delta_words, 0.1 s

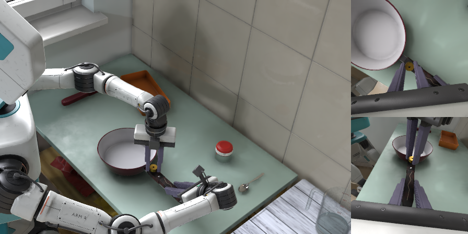R 79 1260 1120, -53 59 61, 75 0 66, 27. L 12 1245 1197, 0 100 0, 100 0 -6, 25. Base. Camera 2093, 4 65 76, 100 -7 0

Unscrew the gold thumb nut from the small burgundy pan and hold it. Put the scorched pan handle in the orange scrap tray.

R right 0 close 27 L right 0 ccw 28 close 25 B500500500
